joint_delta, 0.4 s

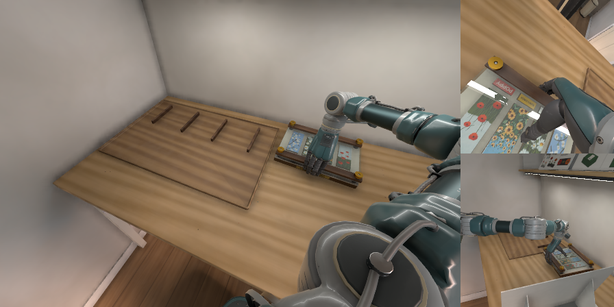R joints 80 103 -95 85 106 -88 -135, 266 -600 43, 14 -31 -94, -40 85 -33, 96, tips 15 -12 123, 21 100 126, 4 103 125, -12 107 121, -28 105 102. Torso joints 635. Base. Head -38 46. Camera 115 -56 557, 55 -42 -72, -61 -79 0

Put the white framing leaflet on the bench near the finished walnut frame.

R549528570541482393543500t500500500i501505499m500503500r500500500l500499501 B500500500
